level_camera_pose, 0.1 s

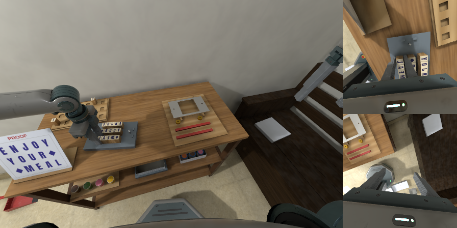R 450 265 286, 0 100 0, 97 0 -23, 102. L -340 543 307, -1 100 0, -7 0 100, 29. Base. Camera 590, 0 76 65, 100 0 0
R612566321500600500597500477102 L415636327499600500493500600029 B500500500

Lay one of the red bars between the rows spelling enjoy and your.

L415632327499600500493500600029
